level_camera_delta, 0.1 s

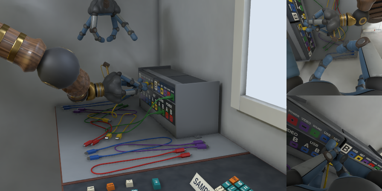R -4 253 1265, 94 -2 35, 35 21 -91, 0, tips 0 13 172, -12 23 170, -17 -13 165, 13 -19 163. L -158 70 1272, 0 100 0, -54 0 -84, 23, tips 0 21 163, 146 0 157, 0 -21 162, -146 0 158. Base. Camera 1209, -1 23 97, 100 3 0

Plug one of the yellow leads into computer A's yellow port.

R506497499499500499500t500507494i483478489m517493495r504519499 L502501501500500500500t500500500i500500500m500500500r500500500 B500500500
